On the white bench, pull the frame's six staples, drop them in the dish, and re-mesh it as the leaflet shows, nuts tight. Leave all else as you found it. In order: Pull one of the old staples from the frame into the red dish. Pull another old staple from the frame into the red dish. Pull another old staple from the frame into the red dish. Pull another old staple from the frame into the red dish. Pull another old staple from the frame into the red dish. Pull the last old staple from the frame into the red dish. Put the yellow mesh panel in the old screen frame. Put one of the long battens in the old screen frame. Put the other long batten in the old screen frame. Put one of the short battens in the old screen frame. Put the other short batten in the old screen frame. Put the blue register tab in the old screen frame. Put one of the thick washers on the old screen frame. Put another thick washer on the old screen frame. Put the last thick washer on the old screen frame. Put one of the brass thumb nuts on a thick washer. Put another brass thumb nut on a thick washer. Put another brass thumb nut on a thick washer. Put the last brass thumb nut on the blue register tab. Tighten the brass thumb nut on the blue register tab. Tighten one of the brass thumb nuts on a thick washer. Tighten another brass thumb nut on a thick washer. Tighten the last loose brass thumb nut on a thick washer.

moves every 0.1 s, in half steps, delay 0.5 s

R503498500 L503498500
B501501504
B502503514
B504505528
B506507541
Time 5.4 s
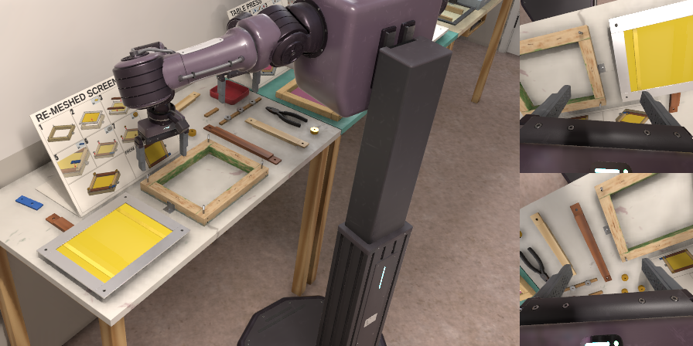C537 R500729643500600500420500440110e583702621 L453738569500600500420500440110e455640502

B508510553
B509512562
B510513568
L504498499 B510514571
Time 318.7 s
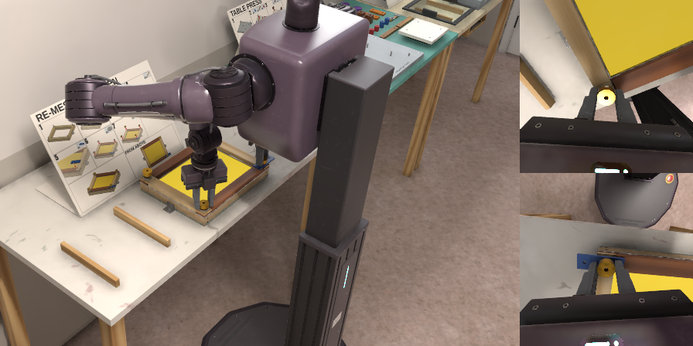C537 R519768616500600501457501410027e554679678 L480768562500600500598500522027e421669529

hold
hold
L499498496500536500500
L500498497500574500500
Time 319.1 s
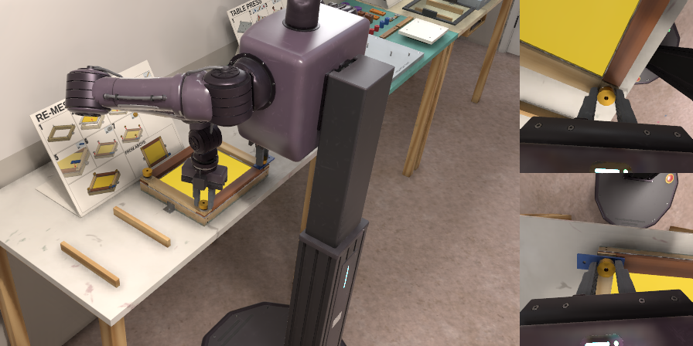C537 R519768616500600501457501410027e553679678 L480768563500600500594500466027e421666531

L499498499501586501500e502476518
L499498499501588501500
L499498499501588501500e503484511
L497498500501588501500e501502496
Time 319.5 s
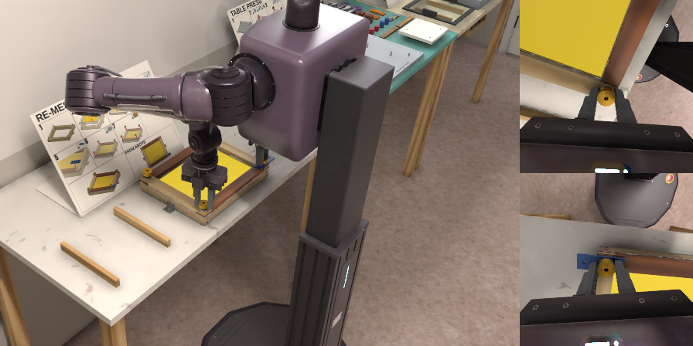C537 R519768616500600501457501410027e553679678 L480768563501600500589499454026e421665531

L497498500501588501500
L497498500501590501500
L499498501500590500500
L500498503500584500500
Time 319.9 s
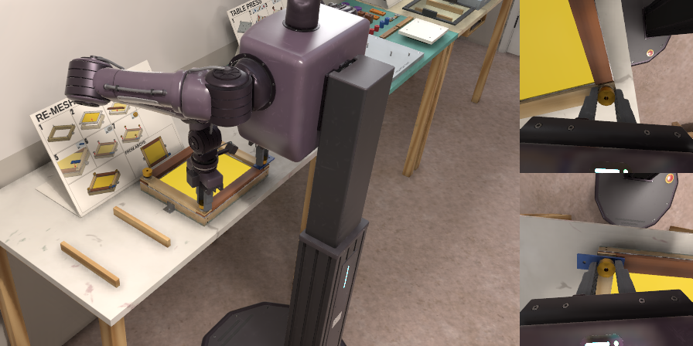C537 R519768616500600501457501410027e553679678 L480768562500600500542500409025e421661535

L500498503501552501500
L501498501501518501500
hold
hold
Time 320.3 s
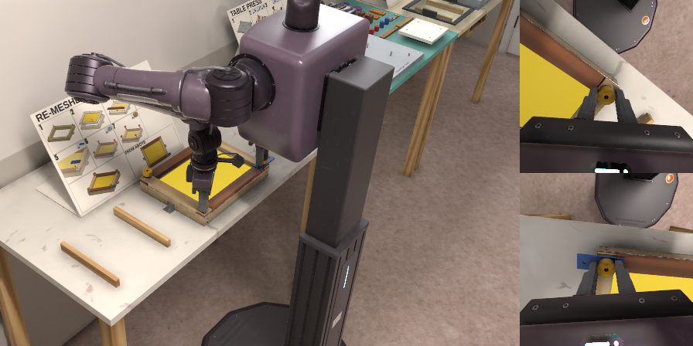C537 R519768616500600501457501410027e553679678 L480768562500600500476500403028e422660536

L501498501501498499510
hold
hold
hold
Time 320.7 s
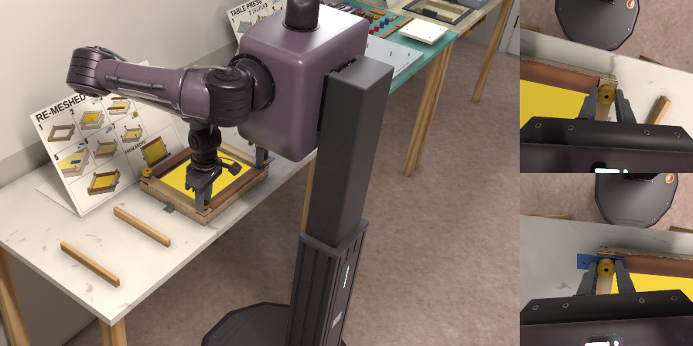C537 R519768616500600501457501410027e553679678 L480768562500600500454499411026e422658538

L501500496500476500500
L501500496500436500500
L500498497500410500500
L501498499501402501500
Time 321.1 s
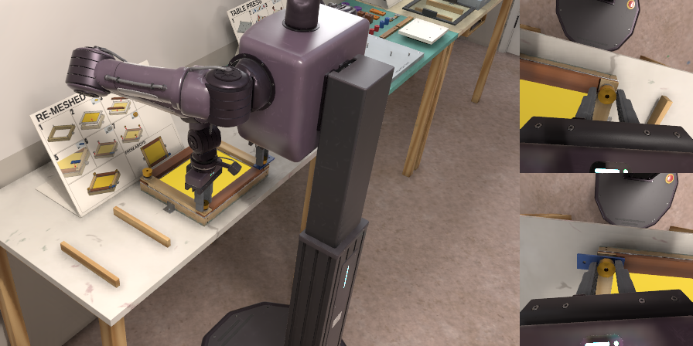C537 R519768616500600501457501410027e553679678 L480767563500600500454500411036e422658538

L503500497500400500500
L500500497500400500500
L500500497501402501500
L503500497500402500500e498514487
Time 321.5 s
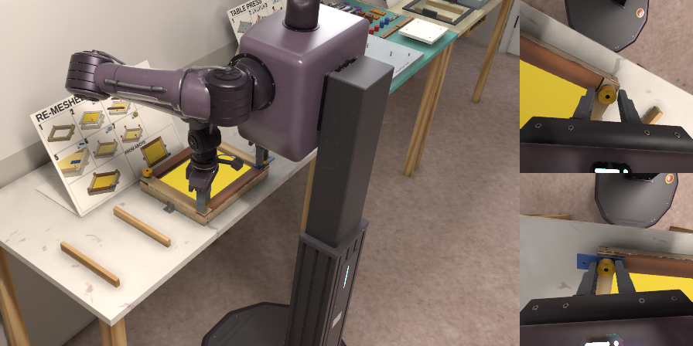C537 R519768616500600501457501410027e553679678 L480767563500600500494500400036e421661535

L501498496500402500500
L501498499500402500500
L501500499500402500500
L500500497501400501500
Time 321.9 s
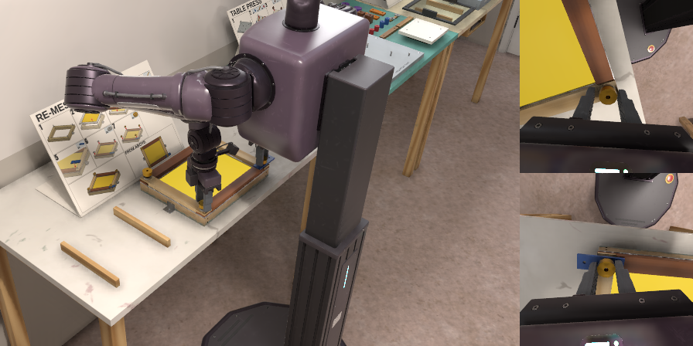C537 R519768616500600501457501410027e553679678 L480768563500600500565500424036e421666531

L500500497501400501500
L503498497500402500500
L503500497500402500500e504514493
L500500497500402500500
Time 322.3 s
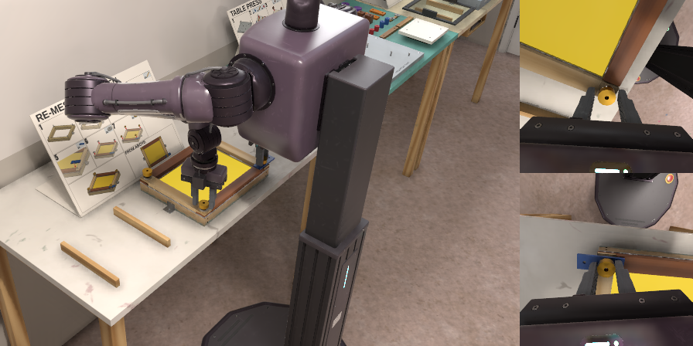C537 R519768616500600501457501410027e553679678 L480767563500600500599500489036e421670528

L500498497500402500500
L501500499500402500500e499494504
L501500499500424500500
L500498500500464500500
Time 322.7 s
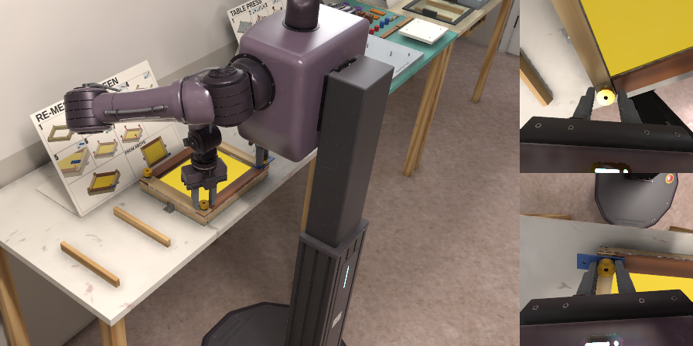C537 R519768616500600501457501410027e553679678 L480768563500600500579500561036e422674525

hold
L501500496
L501500496500500500464
hold
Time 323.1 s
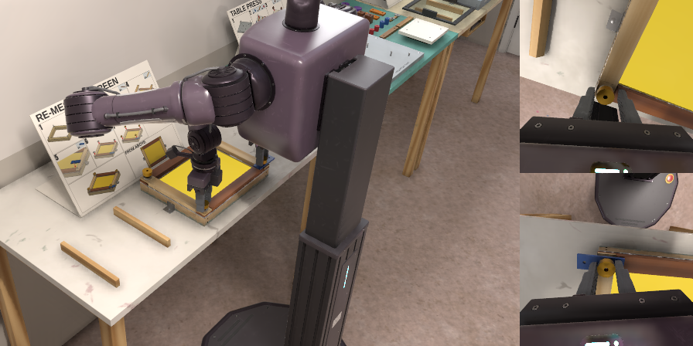C537 R519768616500600501457501410027e553679678 L480768563500600500522500598036e422675524

hold
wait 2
L501498501501500501500
L501498501
hold
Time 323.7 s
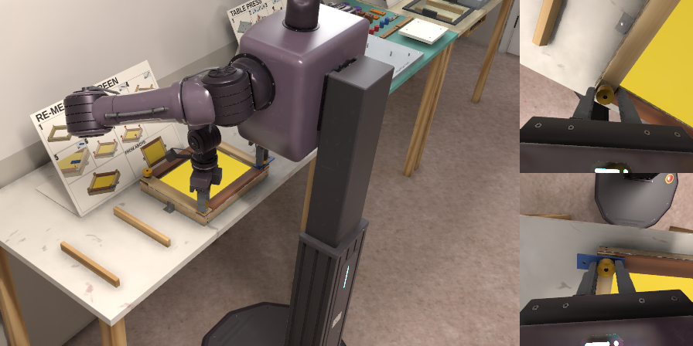C537 R519768616500600501457501410027e553679678 L480767563501600500518500598036e422675524

L501498501500524500500e497492506
L501498501500566500500
L501498501503594500500e497476514
L501500501503600500500
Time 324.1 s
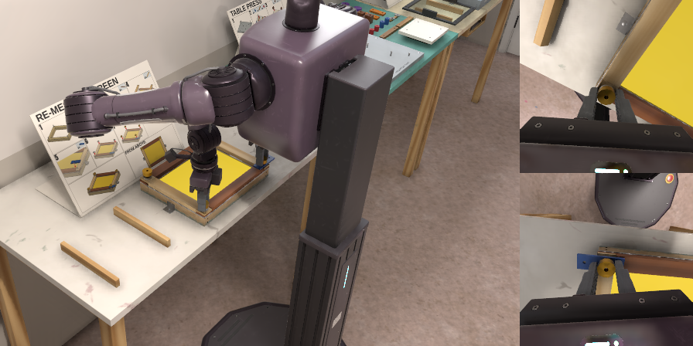C537 R519768616500600501457501410027e554679678 L480768562500600499518501598027e422675524

L501498501500602500500
L503498500500606500500
L501498499500580500500
L503498497500536500500
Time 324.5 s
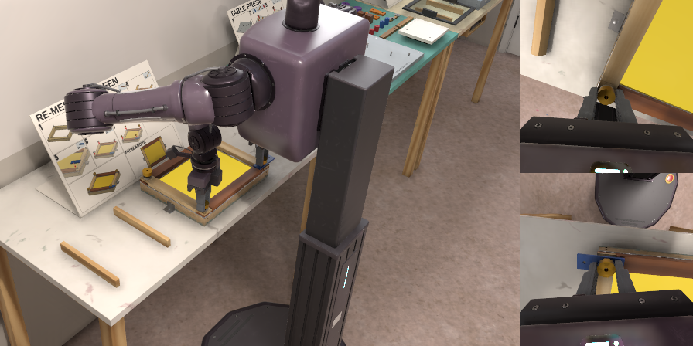C537 R519768616500600501457501410027e553679678 L480768562500600499549501587026e421672526

hold
L501498499500502500500
hold
hold
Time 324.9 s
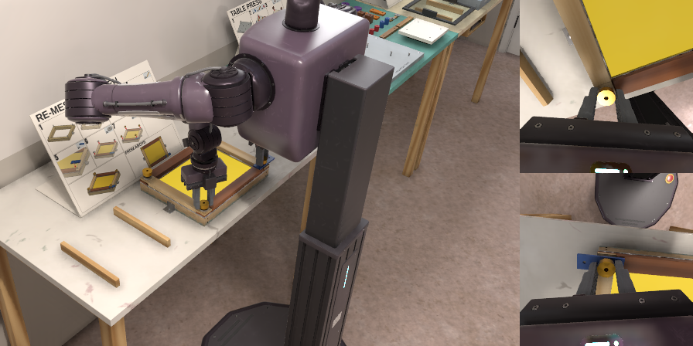C537 R519768616500600501457501410027e553679678 L480768563500600500595500530026e421669529

L501498499501544499500
L501498499501588499500e500476511
L501500496500602500500
L500500497500602500500
L499498496500602500500
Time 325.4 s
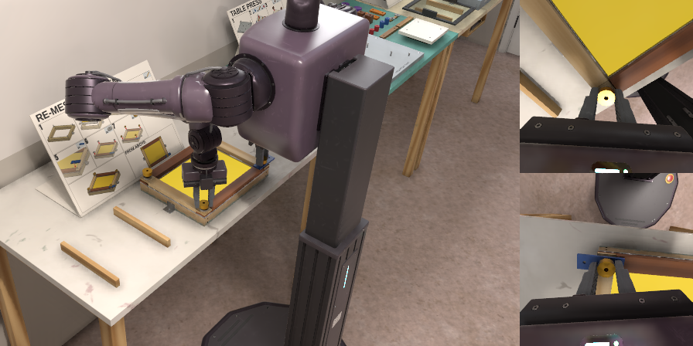C537 R519768616500600501457501410027e553679678 L480768563500600499598500522025e421669530

L497498497500596500500
L499498499500558500500
L497500500501520501500
hold
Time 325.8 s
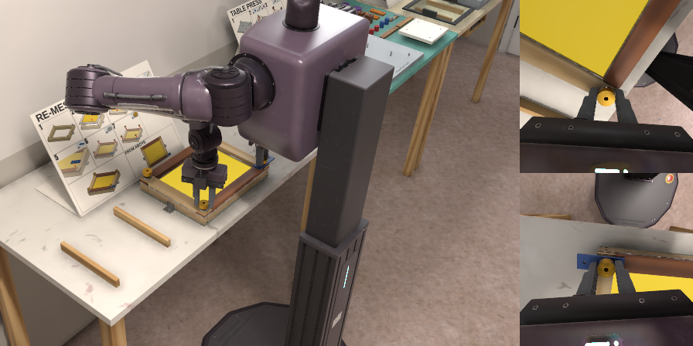C537 R519768616500600501457501410027e553679678 L480768563500600500592500462027e421664533

hold
R501498496499500501511 L497500500500500500511
hold
hold
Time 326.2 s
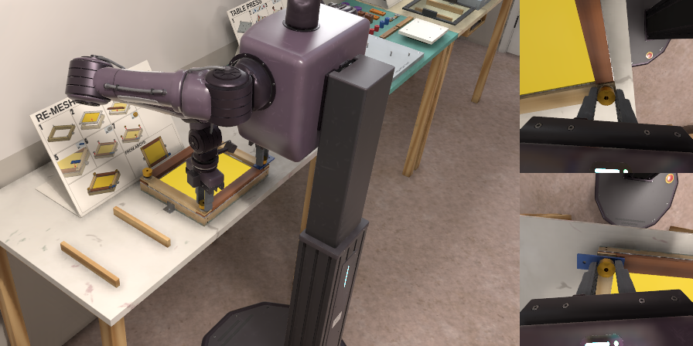C537 R519768616500600501457501410027e553679678 L480767562500600500559499419027e421662535

hold
hold
hold
hold
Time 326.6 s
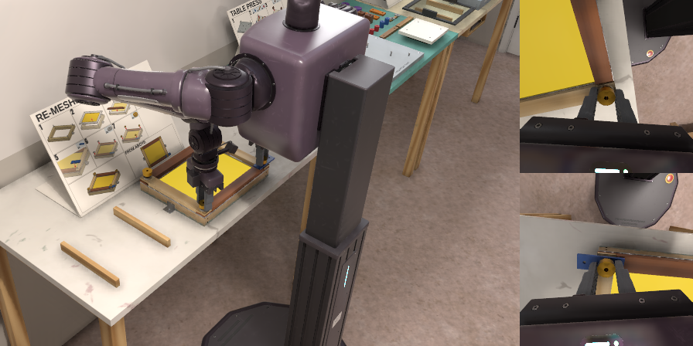C537 R519768616500600500457500410027e554679678 L480767562501600499558499418027e421662535

hold
hold
hold
R499494499 L501494499
R497472500e487480504 L499472499
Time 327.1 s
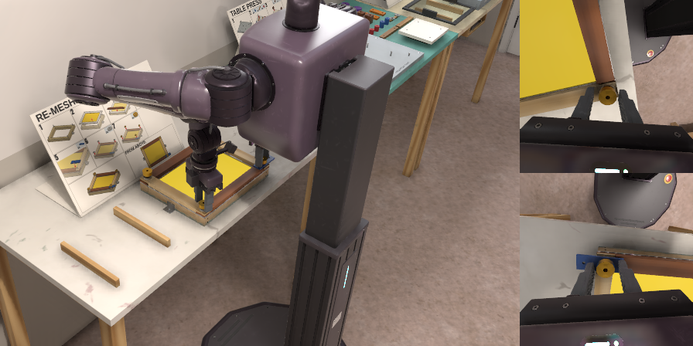C537 R519768616500600500457500410038e554679678 L480768563500600500558500418038e421661535

R496454501501496499500e472458512 L496454501501496501500
R493460504501474499500e468446510 L492460506501472501500
R489476509500448500500e480452506 L486474509500446500500
R483486512500428500500 L482486513500428500500
R480494514500414500500 L479494516500416500500e493500482
R479498516500410500500 L476498516500412500500e497504480
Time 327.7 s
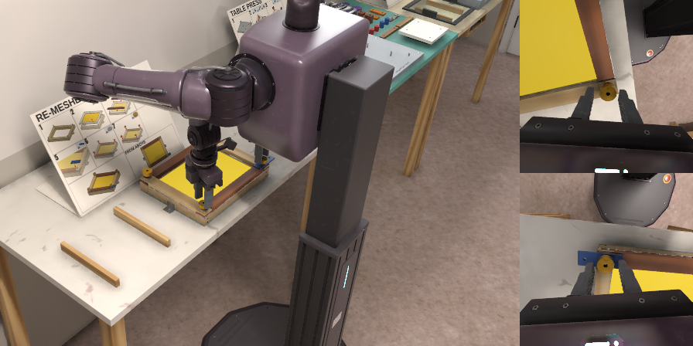C537 R519762616500600500458500409038e551674679 L479762563500600500559500419038e421658534

R478498517500410500500 L473500519500412500500e497506480
R476498516500410500500 L475500517500412500500e498506484
R475500517501410501500 L475500517500410500500
R478500517500410500500 L476500519500410500500
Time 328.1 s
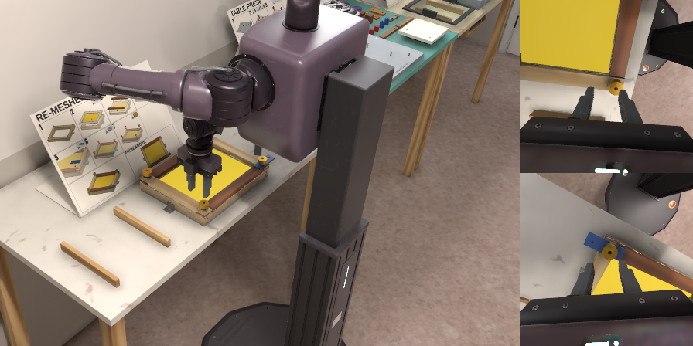C537 R515759619500600500508500400038e549667680 L475758566500600500591500460038e420656530

R478498517500410500500 L475500517500412500500
R476498516501410501500e487482499 L473498519501412501500
R476500516501410501500e484478499 L473498519501412501500
R475498517500412500500 L475500517500412500500
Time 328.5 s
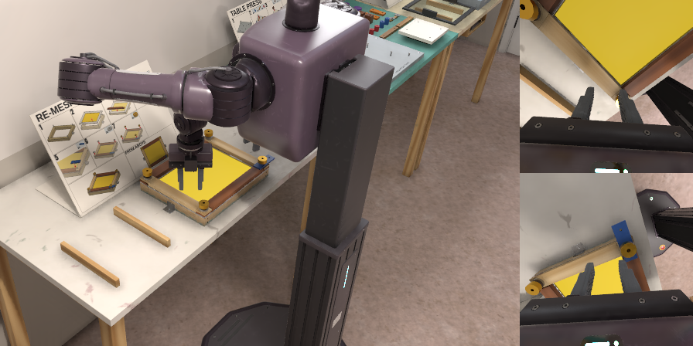C537 R509759623500600500570500429038e548664680 L469758570500600500596500527038e419658526

R478498517500410500500 L476500519500410500500
R478498517500410500500 L476498519500410500500e501504501
R478498517500410500500 L475498517500412500500
R478500517501410501500 L473498519500412500500e501500504
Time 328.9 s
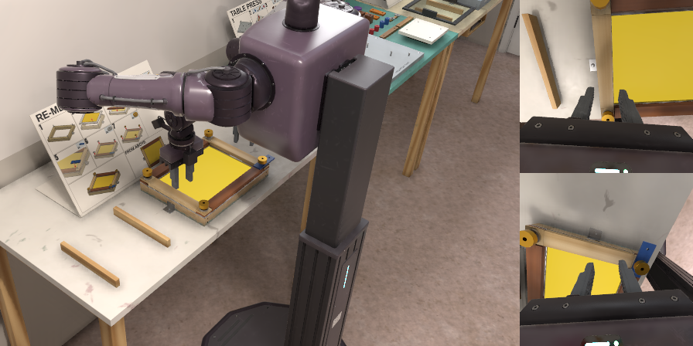C537 R504759627500600500600500490038e546660680 L463758575500600500557500582038e419660523

R478500517501410501500 L475500517500410500500e502488513
R475498517499410501500 L476498519500410500500
R478498517500412500500 L475498520500412500500
R478498517500412500500 L475500517500412500500
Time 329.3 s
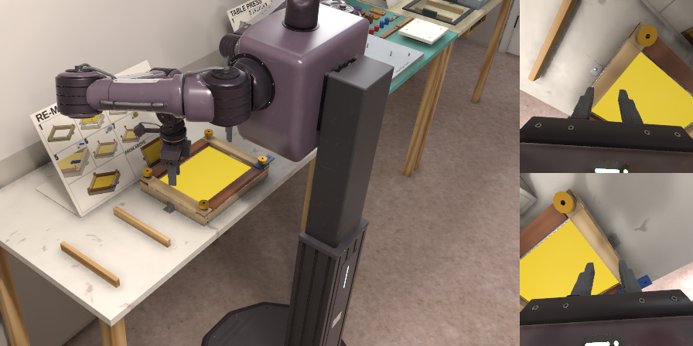C537 R498759632500600500583500556038e543657680 L457758579500600500492500600038e419662522

R476498516500410500500 L475498517500412500500
R476498516500410500500 L475498517499410501500e500498511
R478498517500410500500 L475500517499410501500e500488517
R478498517499410501500 L475498520501412501500e502498513
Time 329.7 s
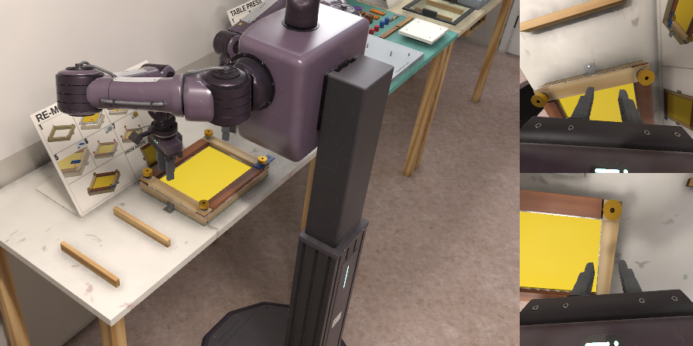C537 R493759636500600500528500596038e541654679 L451759584501600500430501572038e419662523

R478500517499410501500 L476498519501412501500e501508507
R476500516501410501500e486498495 L476500516500412500500e503514508
R476498516501410501500e487504496 L478504514500416500500e503516508
R479500516500410500500 L483516512500440500500e503516508
